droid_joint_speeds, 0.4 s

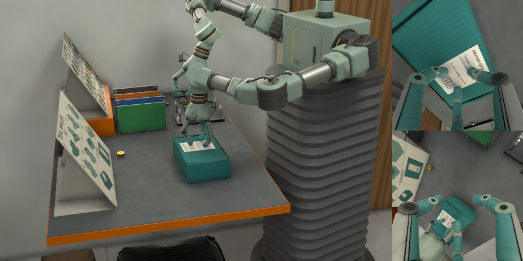R joints 122 46 -127 130 -129 76 79, 478 -231 204, 41 -3 -91, -88 23 -40, 64, tips 0 -40 147, 35 20 146, -35 20 147. L joints 78 3 -84 76 -141 111 22, 524 -56 91, 3 0 -100, 97 -25 3, 43, tips 0 30 147, 25 -14 146, -25 -15 146. Torso joints 423. Base. Camera 1343 1442 887, -43 -80 -40, -87 49 -3

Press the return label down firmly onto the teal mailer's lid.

[0.00, 0.00, 0.00, -0.01, 0.00, -0.01, -0.01, 0.55, 0.000, 0.000, 0.000, 0.000, 0.000, 0.000, 0.000, 0.000, 0.000, -0.06, 0.03, -0.03, 0.09, -0.03, -0.03, 0.08, 0.70, 0.000, 0.000, 0.000, 0.000, 0.000, 0.000, 0.000, 0.003, 0.000, 0.000, 0.000, 0.000, 0.000]
